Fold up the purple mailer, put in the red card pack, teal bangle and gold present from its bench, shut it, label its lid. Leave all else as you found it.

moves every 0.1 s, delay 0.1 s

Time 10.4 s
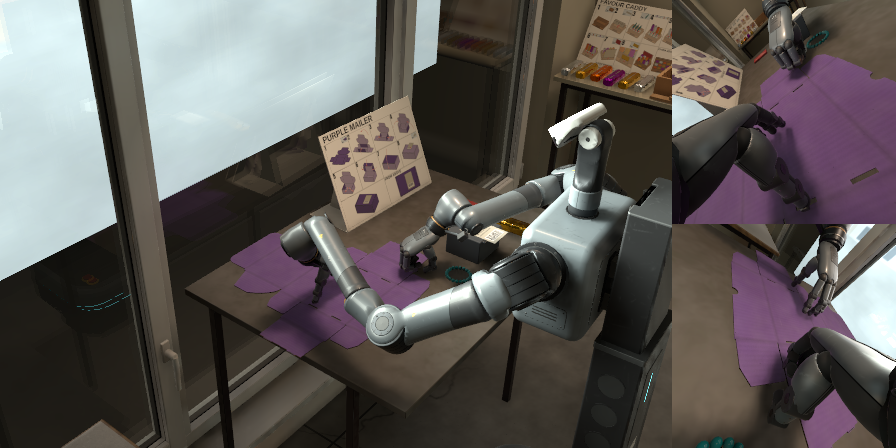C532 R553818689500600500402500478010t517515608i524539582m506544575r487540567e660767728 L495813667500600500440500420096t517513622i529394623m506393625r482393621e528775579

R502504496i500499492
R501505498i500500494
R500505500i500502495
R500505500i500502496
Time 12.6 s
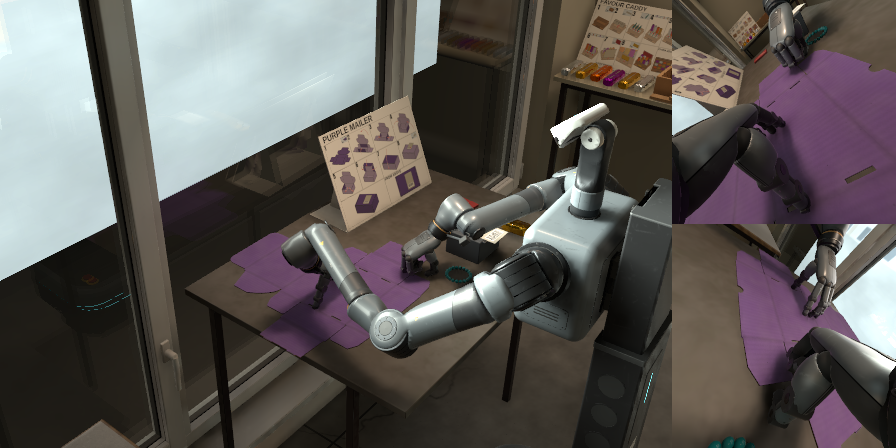C532 R554820688500600500402500478011t517515608i525542564m506544575r487540567e661768727 L495817666500600504440503420096t516514621i529394623m506393623r482393621e530778578

Lt501498501
Lm500500503
hold
Lt501497501m500499503
R497501502
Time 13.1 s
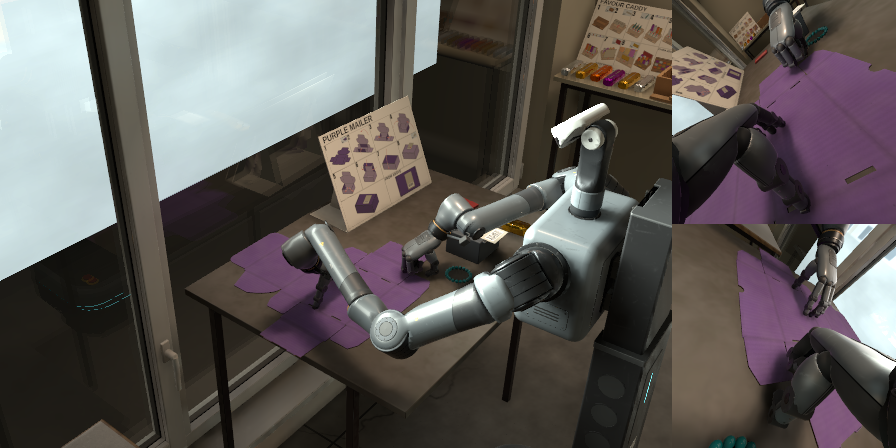C532 R554820688500600500402500478011t517515608i525542564m506544575r487540567e660768727 L495817666500600504440504420096t516514621i529394623m506393624r482393621e530778578

R495503502 L501522499
R493505501
R492504498 Lt502497501
R491504496 Lt502496501
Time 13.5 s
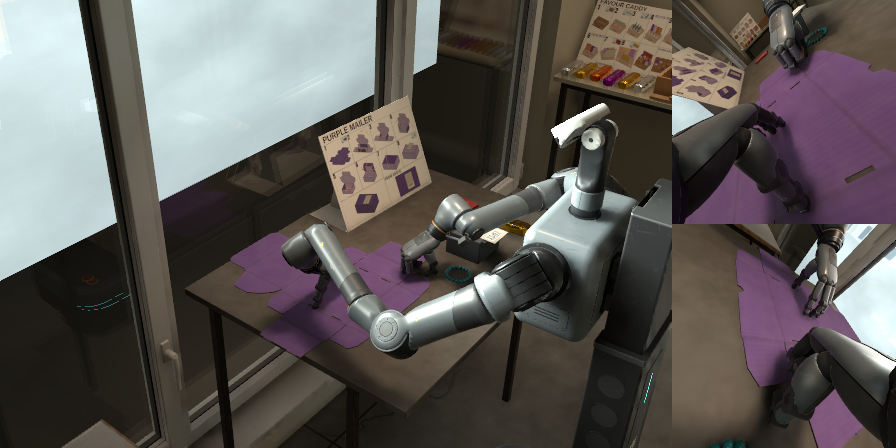C532 R553820687500600500402500478011t517515608i525542564m506544575r487540567e659769727 L495817666500600505440504420096t516514621i529394623m506393625r482393621e530778578

R491503494
R491503494
R493503496 Lt502495502m500498501
R494504497
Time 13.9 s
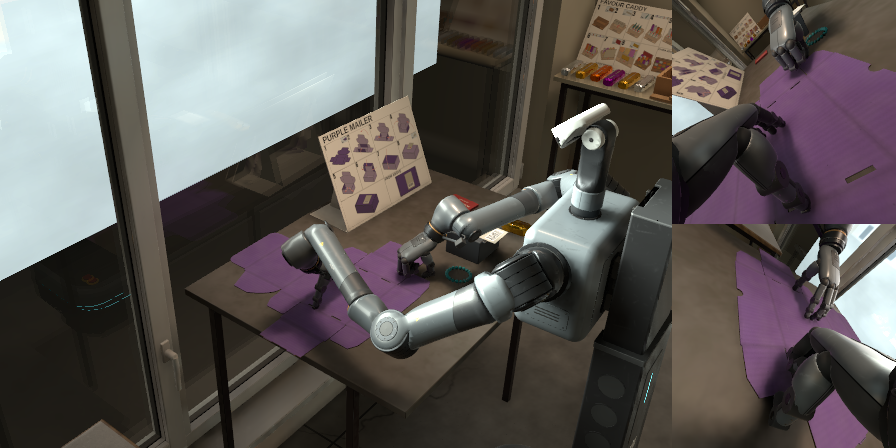C532 R551820685500600501402501478013t515513609i525542564m506544575r487540567e656770726 L495817666500600505440504420096t517514621i529394623m506393625r482393621e530778578

Lt502494502
hold
R495504498 L501522499
Lt502493502m500497501
hold
Lt502493502
R494503498t503503499 Lt502492502m500497501
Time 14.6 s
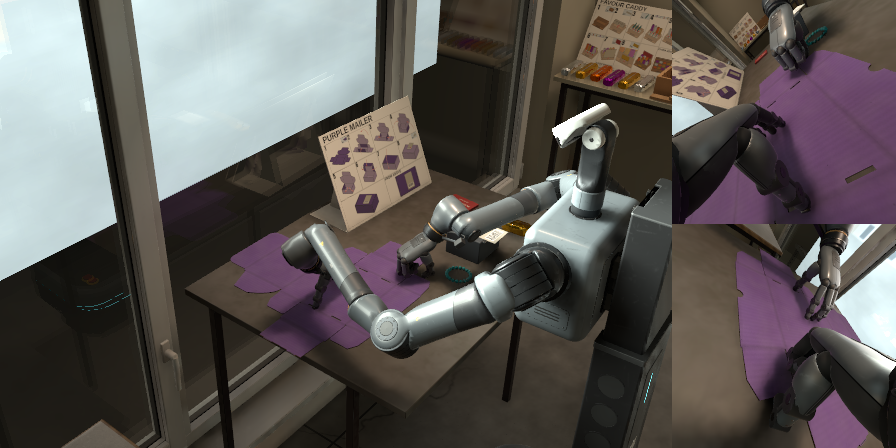C532 R551820685501600501403501478014t514512609i525542564m506544575r487540567e656770726 L495817666500600504440503420096t517514621i529394623m506393624r482393621e530778578

R495499498
R494494497 Lt502491502
R494490497
R493488496 Lt502493502
R492487494 Lt502495501
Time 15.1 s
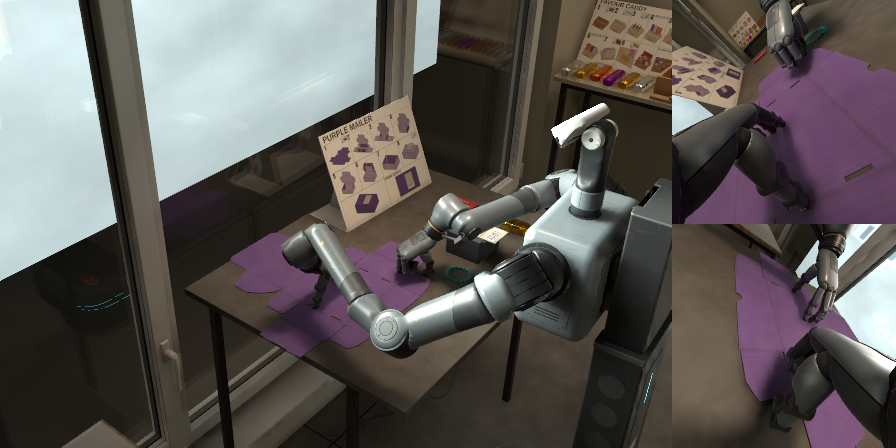C532 R550818685501600501403501478015t514512610i525542564m506544575r487540567e655769726 L495817666500600504440503420096t517513622i529394623m506392624r482393621e530778578

R490485492 Lt502496501m500500502
R487483489
R485484486
R482487483 Lt502495501
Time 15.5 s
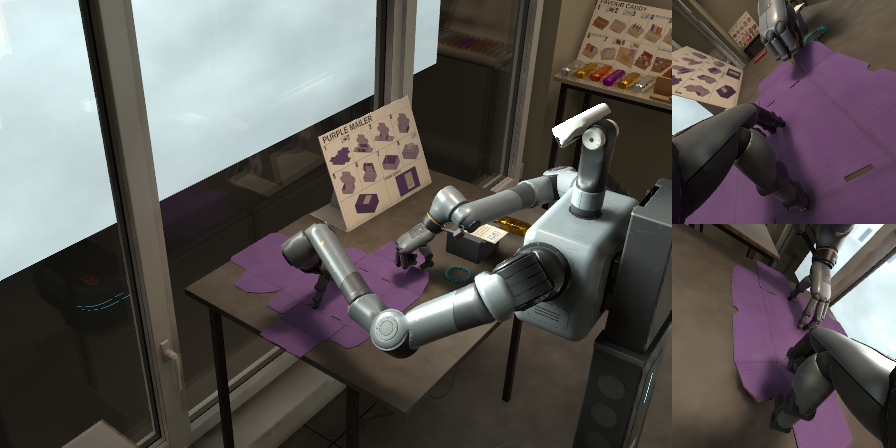C532 R549810683500600501403501478015t513511610i525542564m506544575r487540567e652767727 L495817666500600504440503420096t517513621i529394623m506392624r482393621e530778578

R481492481
R480496481 Lm500500502
R480502481 Lt503496501
R480506482
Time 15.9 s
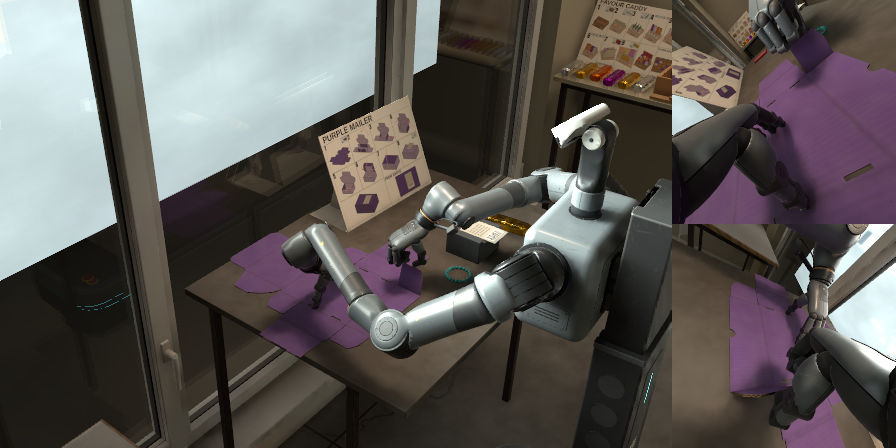C532 R542804675501600500403501477012t516515608i525542564m506544575r487540567e643768725 L495817666500600504440503420096t517512622i529394623m506391624r482393621e530778578

R482509483 Lm500501502
R484514485 L502522501m500502502
R485517488
R487520491
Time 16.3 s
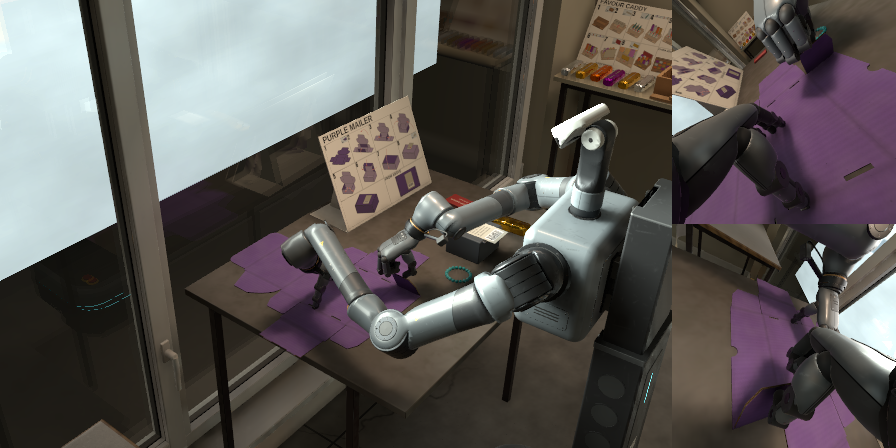C532 R536807667501600500402501478011t517515608i525542564m506544575r487540567e634771721 L495817666500600504440503420096t517512622i529394623m506392625r482393621e530778578

R490522494
R493523496
R495520498 Lm500502502
R497513500 L502522500
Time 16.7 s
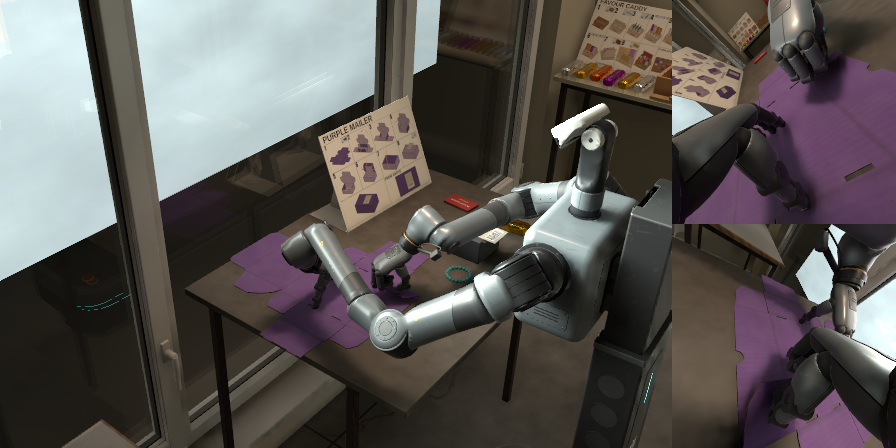C532 R532815662500600500402500478011t517515608i525542564m506544575r487540567e631775717 L495817666500600504439503420096t517513621i529394623m506392625r482393621e530777578

R497506501 Lm500502501
hold
L502522500m500502501
Lt502495501
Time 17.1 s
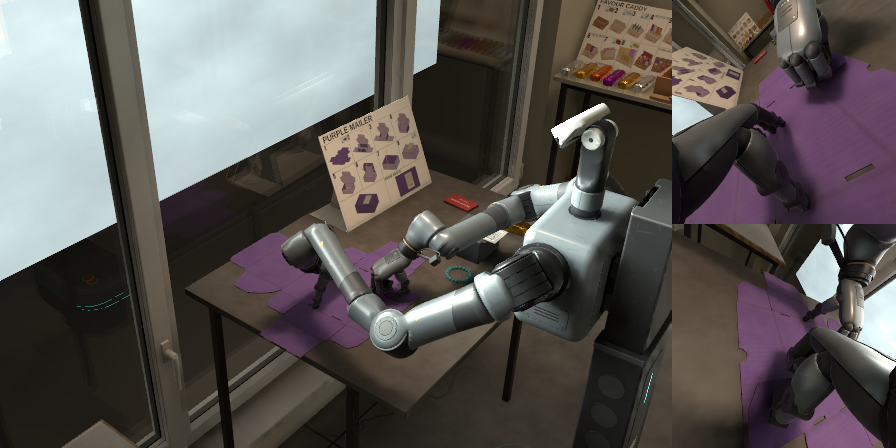C532 R532818662500600500402500478011t517515608i525542564m506544575r487540567e631777717 L495817666500600504439503420096t517513621i529394623m506392624r482393621e530778578

R497503502
R497493502e499494504
R497477502e496488506 Lm500503503
R496463506e495483508 Lt501495501
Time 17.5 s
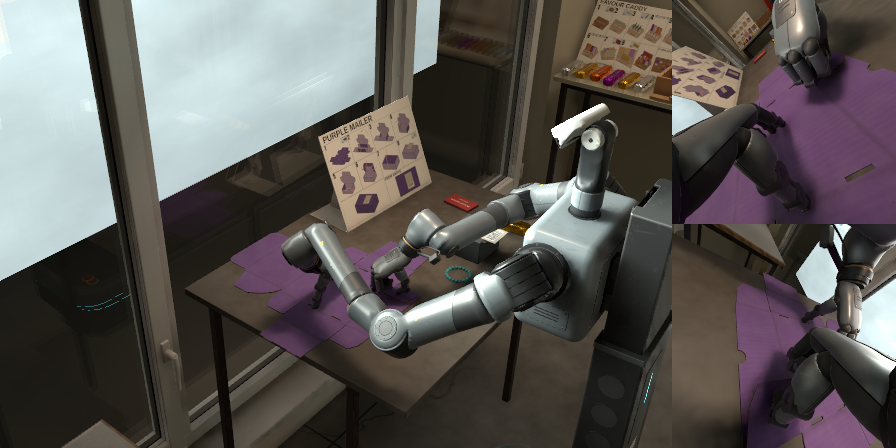C532 R532815662500600500402500478011t517515608i525542564m506544575r487540567e630776717 L495817666500600503439503420096t517513621i529394623m506392624r482393621e530778578

R494457513e495479510
R489468529e499479511 Lt501495501
R482486548
R477500561
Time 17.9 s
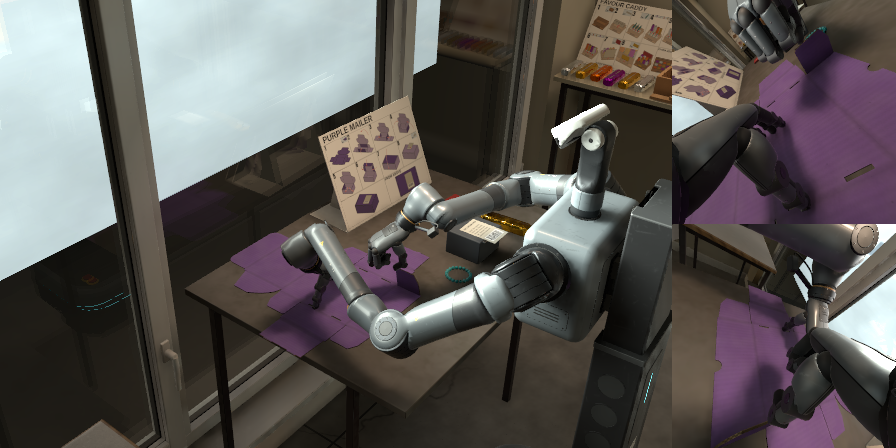C532 R529800670500600501402500478011t517515608i525542564m506544575r487540567e629768721 L495817666500600504440503420096t517513621i529394623m506392624r482393621e530778578

R476503564 Lt502494501
R476504564 Lm500504502
R476504564
R476505564
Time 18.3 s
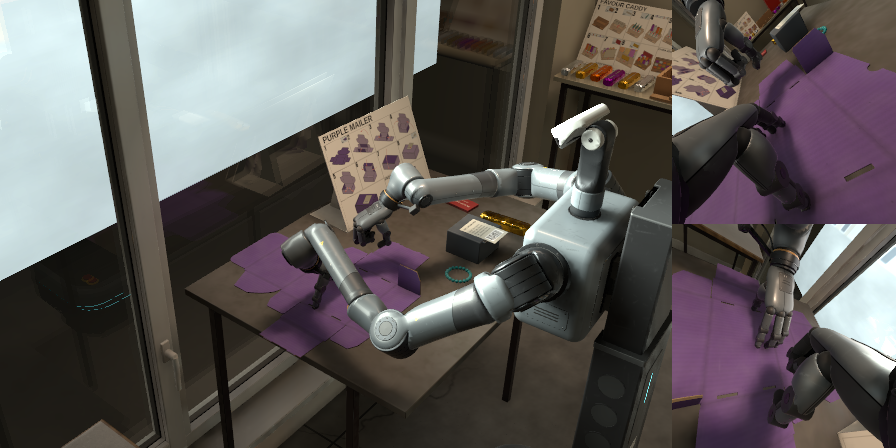C532 R520801697501600500403501478011t517515608i525542564m506544575r487540567e629762723 L495817666500600504440503420096t517513621i529394623m506392624r482393621e530778578

R476507563
R480516553500500501500
R485528538 Lt501494502
R491537522 Lm500505503
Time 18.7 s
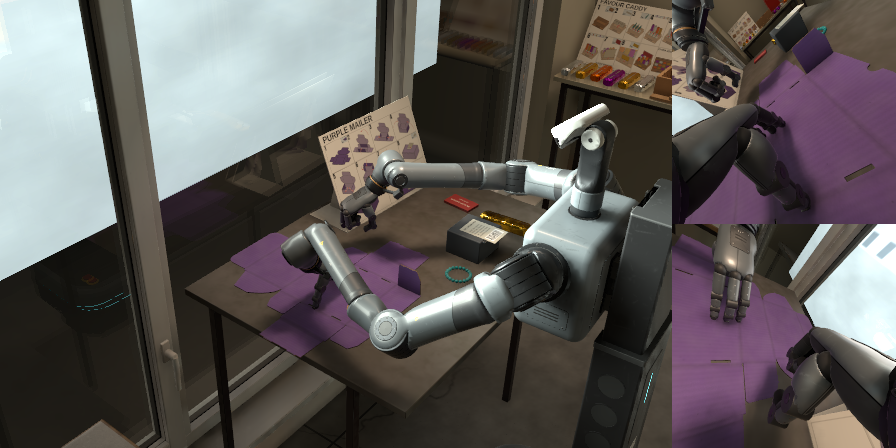C532 R512805720500600500403500477011t517515608i525542564m506544575r487540567e623759722 L495817666500600504440503420096t517513621i529394623m506392624r482393621e530778578

R495540510
R497531503 L501522499
R497515501
Lt501494501m500503502
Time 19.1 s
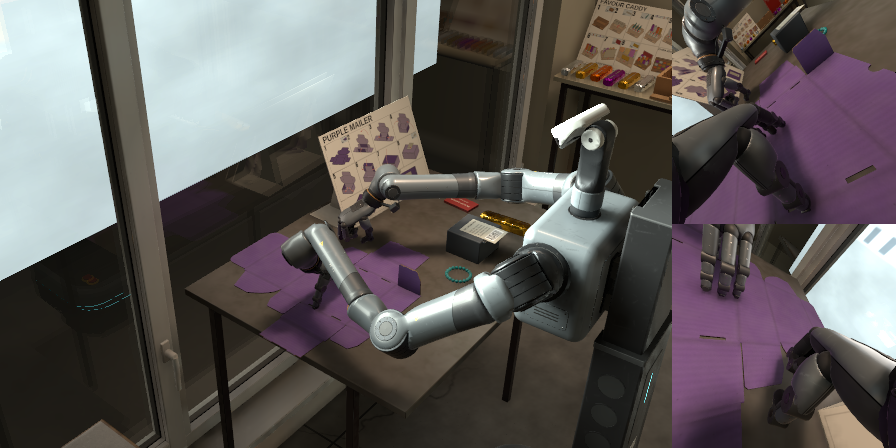C532 R510817724500600500403500478011t517515608i525542564m506544575r487540567e621764718 L495817666500600504440504420096t517514621i529394623m506393625r482393621e530778578

R498504501
hold
hold
hold
R496504503
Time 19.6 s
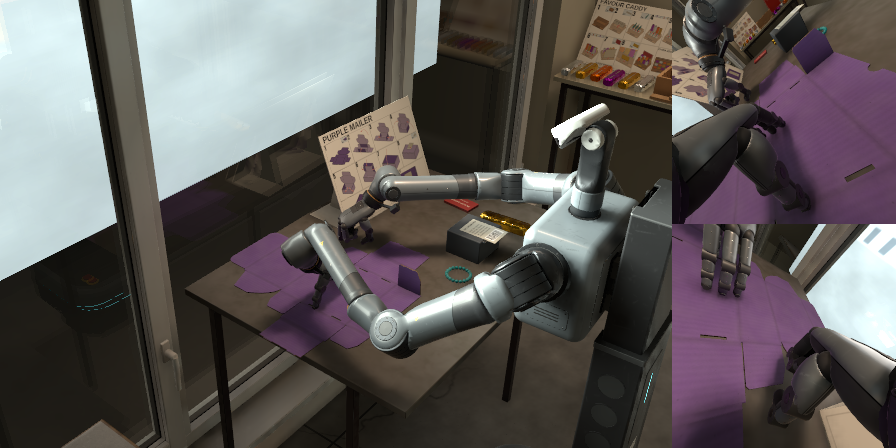C532 R510818723500600500403500478011t517515608i525542564m506544575r487540567e621764718 L495817666500600504440503420096t517514621i529394623m506392624r482393621e530778578

R495506503
hold
R497504502
hold
